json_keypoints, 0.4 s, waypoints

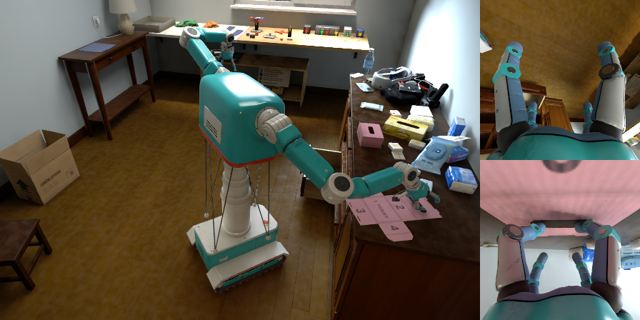R 549 -653 29, 62 -23 -75, 74 47 47, 63, tips 0 -37 122, 38 0 123, 0 40 123, -40 0 123. L 275 696 214, 5 24 -97, -49 85 18, 126, tips 0 73 123, 73 0 123, 0 -73 123, -73 0 123. Base. Camera -578 -1170 924, 37 73 -58, 89 -46 0
{"right": {"points": [474.2, -624.8, 118.3, 517.9, -672.3, 9.0, 579.8, -633.3, 48.3], "thumb": [0.0, -36.9, 122.1], "index": [37.9, 0.0, 122.9], "middle": [0.0, 39.5, 123.3], "ring": [-39.5, 0.0, 123.3]}, "left": {"points": [269.4, 667.3, 330.2, 240.0, 758.3, 227.2, 310.9, 633.4, 200.4], "thumb": [0.0, 72.7, 123.1], "index": [72.8, 0.0, 123.1], "middle": [0.0, -72.8, 123.1], "ring": [-72.8, 0.0, 123.1]}, "base": [0.0, 0.0, 0.000]}

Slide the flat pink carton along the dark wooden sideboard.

{"right": {"points": [445.8, -645.0, 113.9, 476.0, -701.7, 3.4, 549.0, -675.1, 44.7], "thumb": [0.0, -41.1, 124.1], "index": [40.6, 0.0, 123.8], "middle": [0.0, 39.4, 123.0], "ring": [-39.4, 0.0, 123.0]}, "left": {"points": [269.9, 666.5, 330.5, 240.4, 757.5, 227.6, 311.3, 632.7, 200.6]}}
